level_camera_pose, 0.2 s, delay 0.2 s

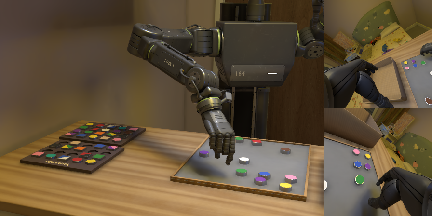R 154 360 1008, -1 100 1, 40 1 -92, 22, tips 13 16 105, 13 64 106, 5 37 62, -9 34 55, -18 33 50. L 423 42 1145, 0 100 0, -5 0 100, 81, tips 13 10 103, 18 -89 104, 3 -90 105, -11 -90 102, -24 -88 86. Base. Camera 415, 0 23 97, 100 -1 0
R538590502499600501540501408022t500500500i500500500m500500500r500500500l500500500 L606511536500600500495500600081t500500500i500500500m500500500r500500500l500500500 B500500500

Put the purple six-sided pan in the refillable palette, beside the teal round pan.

R558593490500600500557500418022t500501500m500500499
